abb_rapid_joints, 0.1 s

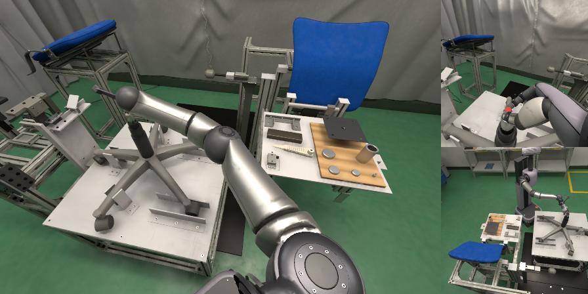R joints 86 17 105 50 41 58 -76, 767 -78 178, 50 44 -75, 66 -75 0, 3, tips 13 27 105, 13 48 106, 5 38 53, -8 36 46. Torso joints 609. Base. Head -35 48. Camera 116 -46 580, 55 -38 -74, -57 -82 0
MoveAbsJ [85.8,17.1,105.0,49.9,41.2,57.7,-76.5], vmax, fine, tool0;
g_MoveTo 3.0;
Set_thumb [13.2,27.2,104.5];
Set_index [13.3,47.9,105.6];
Set_middle [5.2,37.7,53.0];
Set_ring [-8.3,36.1,46.4];
Set_torso [609.2];
Set_base [0.0,0.0,0.0];
Set_head [-35.1,48.0];

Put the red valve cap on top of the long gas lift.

MoveAbsJ [85.2,17.1,104.7,49.9,40.9,57.1,-76.0], vmax, fine, tool0;
g_MoveTo 0.0;
Set_thumb [14.4,36.2,102.2];
Set_index [14.4,39.5,102.5];
Set_middle [5.1,37.2,53.5];
Set_ring [-8.3,36.2,46.3];
Set_base [0.1,0.0,0.0];
